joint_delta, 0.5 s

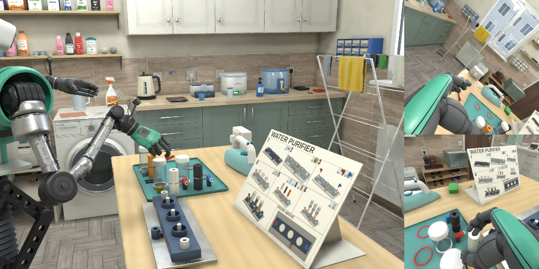R joints -5 25 12 133 -8 -96 92, 423 -408 166, 55 4 -84, 8 -100 0, 37, tips 15 21 124, 23 73 125, 6 73 125, -10 40 66, -21 39 59. L joints 29 39 -9 118 76 -58 67, 494 95 366, 1 -96 -27, -100 -3 8, 96, tips 15 12 123, 21 -106 124, 4 -106 125, -13 -107 122, -28 -104 102. Torso joints 336. Base. Camera -580 -1316 570, 79 56 -24, 58 -82 -2

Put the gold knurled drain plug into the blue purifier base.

R443496516527517539495501t500500500i500500500m500500500l500500500 L500500500501500500501500 B500500500
